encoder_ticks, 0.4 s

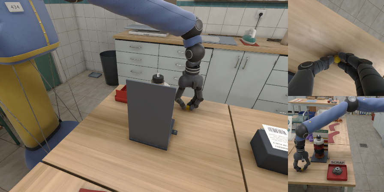R joints 93 7 -125 47 -63 23 118, 1035 -96 22, 5 1 -100, 95 31 5, 10, tips 0 -17 176, 15 15 177, -15 16 177. Torso joints 699. Camera 951 -726 460, -18 82 -54, 97 22 1
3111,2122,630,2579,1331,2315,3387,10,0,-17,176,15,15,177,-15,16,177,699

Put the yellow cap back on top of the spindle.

3115,2125,632,2583,1329,2313,3388,0,0,-9,174,15,9,176,-15,9,175,699
